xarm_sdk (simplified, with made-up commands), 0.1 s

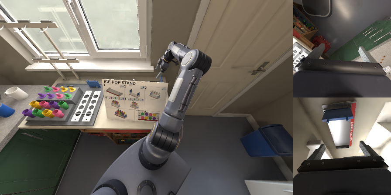R 431 -583 165, 30 30 -90, -70 71 0, 110. L 343 463 322, 0 0 -100, 0 100 0, 110. Base. Head -45 53. Camera 25 -53 687, 43 -43 -80, -70 -71 0
right.set_servo_cartesian([431.4, -582.7, 165.4, 179.8, 25.4, -135.6])
right.set_gripper_position(850)
left.set_servo_cartesian([343.0, 463.0, 322.1, 180.0, -0.1, 180.0])
left.set_gripper_position(850)
base.move(0.0, 0.0, 0.0)
head.move(-44.7, 52.6)

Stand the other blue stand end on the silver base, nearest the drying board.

right.set_servo_cartesian([464.9, -542.1, 162.7, 179.8, 21.4, -135.1])
right.set_gripper_position(541)
base.move(-0.1, -0.1, 0.0)
head.move(-44.6, 52.6)
